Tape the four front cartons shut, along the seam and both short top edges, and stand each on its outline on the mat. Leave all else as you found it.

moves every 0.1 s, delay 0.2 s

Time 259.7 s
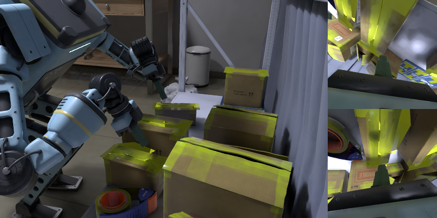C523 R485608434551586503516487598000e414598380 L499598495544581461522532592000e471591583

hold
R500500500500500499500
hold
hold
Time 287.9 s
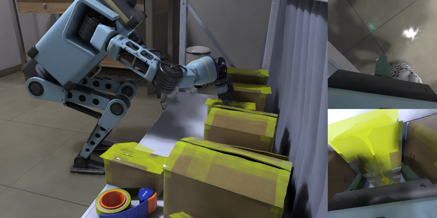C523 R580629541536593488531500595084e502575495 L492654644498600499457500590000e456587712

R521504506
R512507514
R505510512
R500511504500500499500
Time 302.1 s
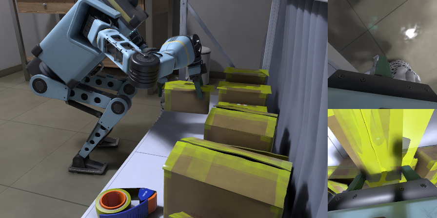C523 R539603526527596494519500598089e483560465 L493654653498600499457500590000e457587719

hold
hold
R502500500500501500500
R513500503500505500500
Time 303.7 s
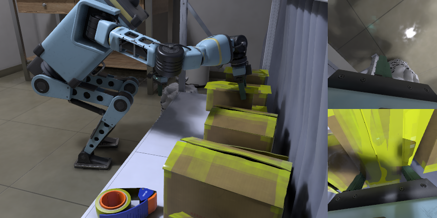C523 R586603520525597492531500595089e504557488 L493654656498600499456500590000e457587722

R515518493
R506524494
R501527496
R499529496
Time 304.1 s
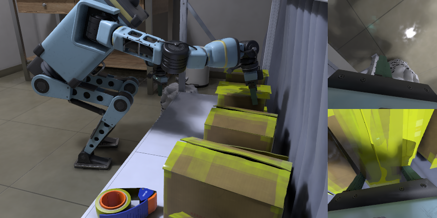C523 R596609517525596491531501595089e509556497 L493654656498600499456500590000e457587722

R499529497e497510502
R499527497e497509502
R499524498e498509503
R499520498e498508504
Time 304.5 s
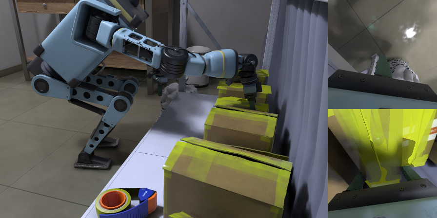C523 R596621515526596491531501595089e508561498 L493654656498600499456500590000e457587722

R500514499e499504504
R500506500
hold
hold
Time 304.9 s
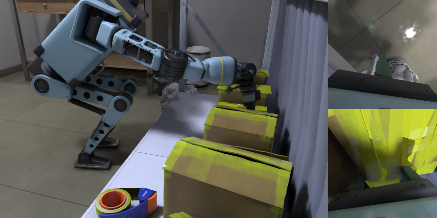C523 R596629514526596491531500595090e508565500 L493654656498600499456500590000e457587722

hold
hold
R500500500
R501500501
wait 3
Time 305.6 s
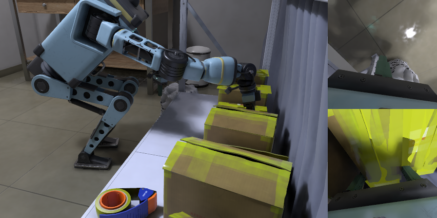C523 R595629515525596491531500595089e508565500 L493654656498600499456500590000e457587722

R500499500500500499507
hold
R500500500500500500500
hold
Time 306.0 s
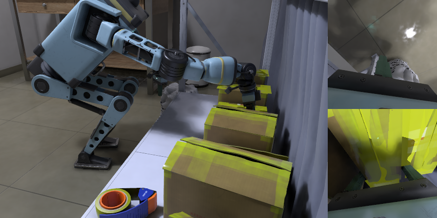C523 R596629515526596491531500595096e508565500 L493654656498600499456500590000e457587722

hold
R500497500
R500487500
R500477500
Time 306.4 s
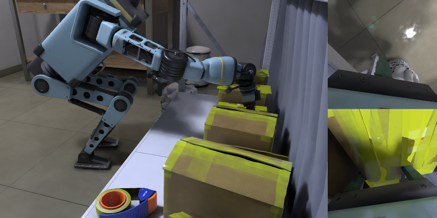C523 R596629515526596491531500595096e508565500 L493654656498600499456500590000e457587722

R500472500
R500472500
R500472500
R500472501
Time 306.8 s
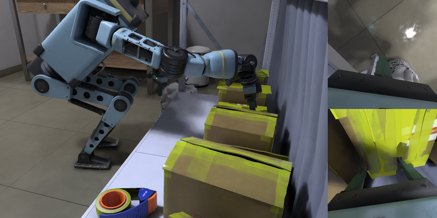C523 R596619515526596491531500595096e508562497 L493654656498600499456500590000e457587722

R500472501
R500474500
R500485500
hold
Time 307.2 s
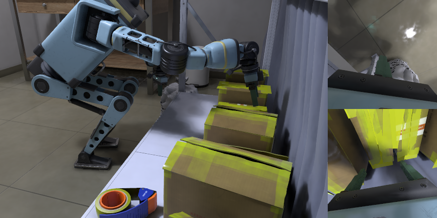C523 R596606515526596491531500595096e508557495 L493654656498600499456500590000e457587722

R500500500
hold
R498500501500500500514 L500500500500500500540
R484498508500499499500e491502485 L500500500500500500540
R469496516499498497500e483505473 L500500500500500500540
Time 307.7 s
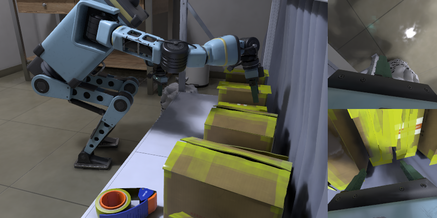C523 R596604515526596491531500595096e509555495 L493654656498600499456500590000e457587722

R459495521499498496500e480507471 L500500500500500500540
R454495524499498496500e480506474 L500500500500500500540
R451494525499498496500 L500500500500500500540
R450493526499497496500 L500500500500500500528
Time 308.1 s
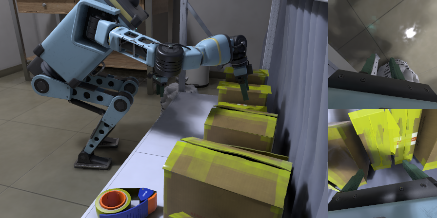C523 R584602521530595491529500596110e503557485 L493654656498600499456500590048e457587722

R450493526499497496500
R450494526499498496500
R451494526499498497500e494503495
R450494526499497497500e497503498
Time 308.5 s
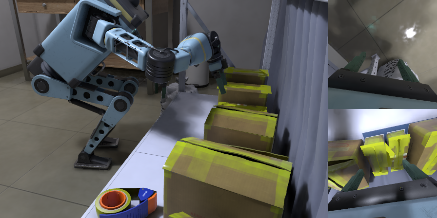C523 R562599532538592490525500597110e495560477 L493654656498600499456500590090e457587722

R450493526499497496500e501505503
R450493526499498496500e506505508
R462495520499499497500e508500509
R483498509
